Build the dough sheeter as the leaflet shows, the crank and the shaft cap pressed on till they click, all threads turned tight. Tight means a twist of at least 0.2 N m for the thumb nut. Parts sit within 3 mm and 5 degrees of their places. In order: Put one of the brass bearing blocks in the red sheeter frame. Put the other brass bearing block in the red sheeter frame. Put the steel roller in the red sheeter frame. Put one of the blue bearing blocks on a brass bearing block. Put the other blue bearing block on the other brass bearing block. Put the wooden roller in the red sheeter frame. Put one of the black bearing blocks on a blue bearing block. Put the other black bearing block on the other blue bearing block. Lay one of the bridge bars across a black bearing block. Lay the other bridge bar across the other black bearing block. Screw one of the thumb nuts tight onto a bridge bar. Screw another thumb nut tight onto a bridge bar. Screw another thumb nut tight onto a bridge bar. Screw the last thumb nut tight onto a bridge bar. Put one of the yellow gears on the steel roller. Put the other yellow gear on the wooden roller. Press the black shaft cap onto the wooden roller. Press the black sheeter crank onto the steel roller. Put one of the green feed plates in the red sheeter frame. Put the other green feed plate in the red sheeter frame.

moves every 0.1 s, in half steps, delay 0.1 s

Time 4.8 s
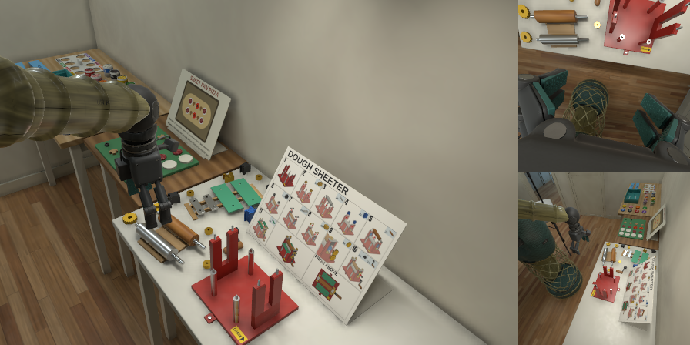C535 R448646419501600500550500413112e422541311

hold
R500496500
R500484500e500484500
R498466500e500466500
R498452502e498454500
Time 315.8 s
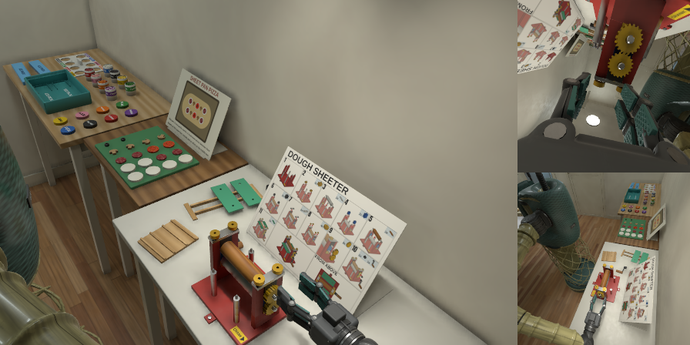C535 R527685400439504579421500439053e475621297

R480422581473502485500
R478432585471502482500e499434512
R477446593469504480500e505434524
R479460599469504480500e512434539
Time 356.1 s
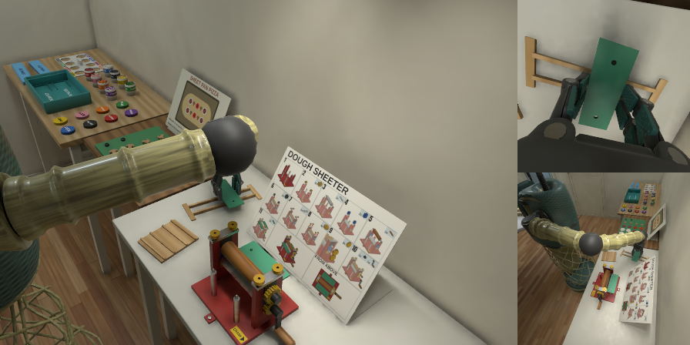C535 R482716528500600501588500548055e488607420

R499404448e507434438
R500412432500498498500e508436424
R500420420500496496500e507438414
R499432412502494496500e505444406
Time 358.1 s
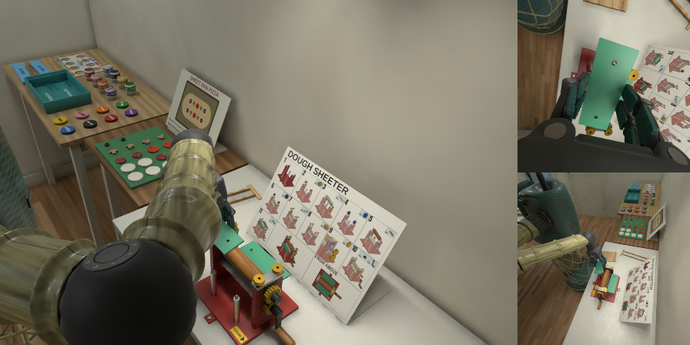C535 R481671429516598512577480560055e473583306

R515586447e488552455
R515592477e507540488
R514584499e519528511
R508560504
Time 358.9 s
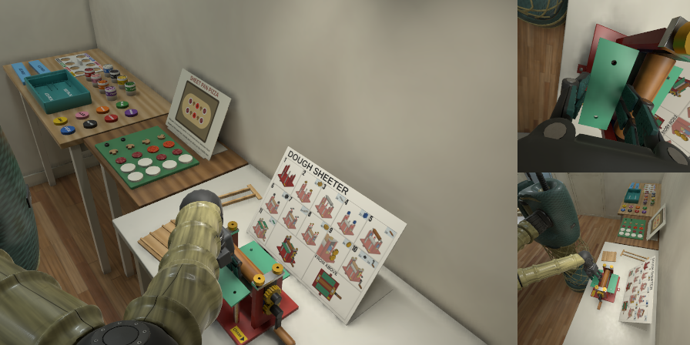C535 R486697417516598511577481560055e473597299

hold
hold
R500500502
R502504504502500500500
R502506504
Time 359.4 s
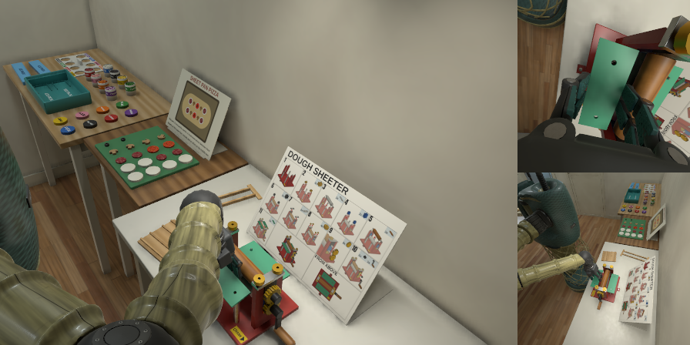C535 R486698417516598512577480560055e473597299

R502508502
R502510502500498498500
R500510502
R498510502
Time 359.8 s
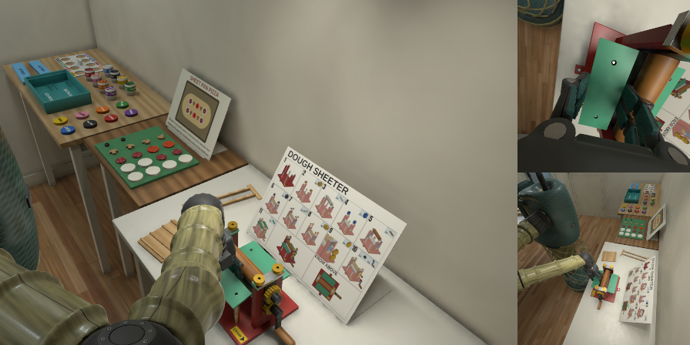C535 R486700418516598512577480561055e473598299

R500510502
R500508502
R500506502
hold
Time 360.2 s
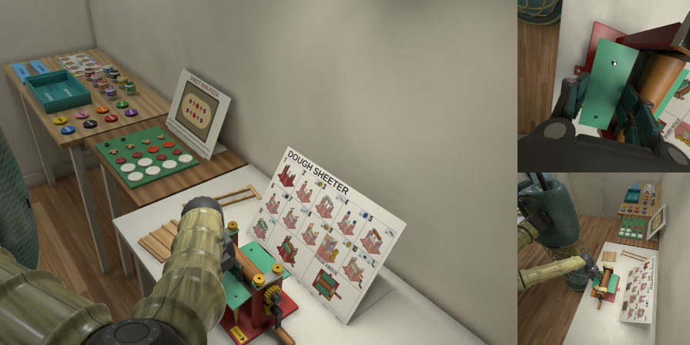C535 R486702418516598512577479560055e474598300

hold
R500500500500500500510
R500500500500500500504
hold
R498488500
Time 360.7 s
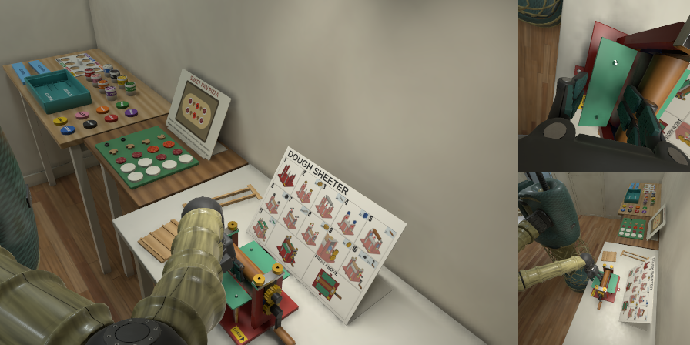C535 R486702417516598512577480560065e474598300

R494474498
R488446493e479488473
R485420487500500500518e470484464
R499414486494500506500e475472475
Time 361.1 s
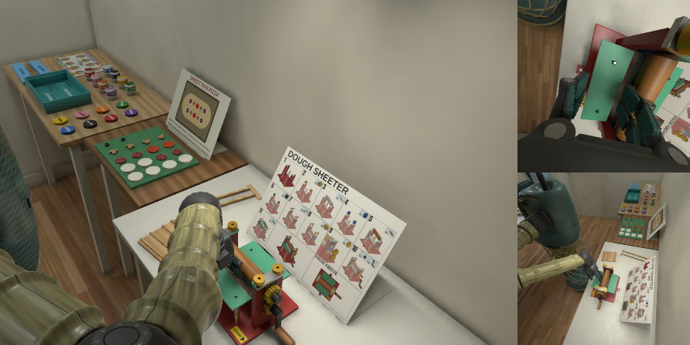C535 R485694416516598513577479560059e470596295

R519422489487500515538e490466499
R538428498483500521500
R550432503483500523500
R542430502487500517500
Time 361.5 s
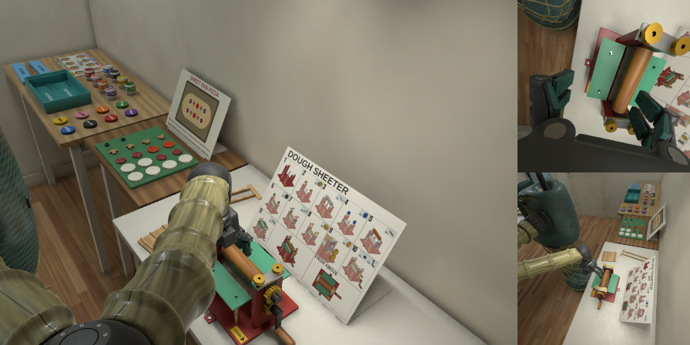C535 R488679414508600506578490561101e469590296

R526428501494500508500e499474514
R510440501
R502462502
R502482502
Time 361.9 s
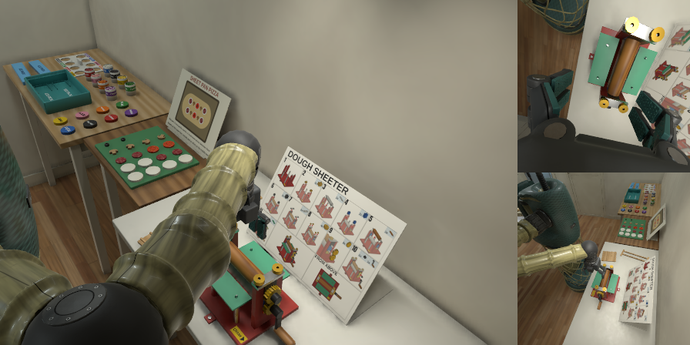C535 R494664414500600500579500561100e469584299

R502492502
hold
hold
hold
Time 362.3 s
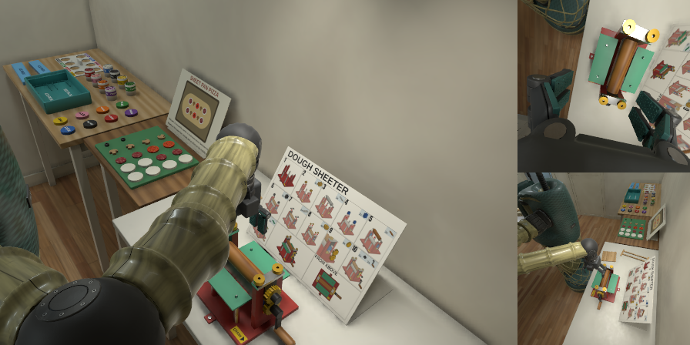C535 R495662415500600500579500562100e468583299

hold
hold
hold
hold
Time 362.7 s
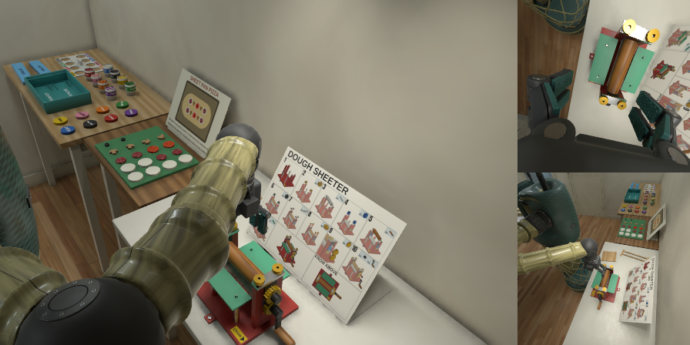C535 R495662414500600500579500562100e468583299

hold
hold
hold
hold
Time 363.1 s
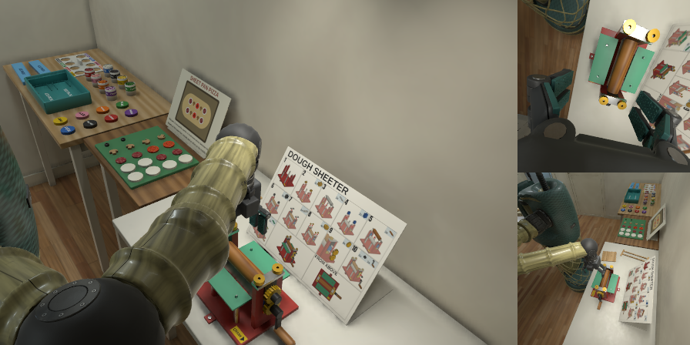C535 R495662414500600500579500561100e468583299

done
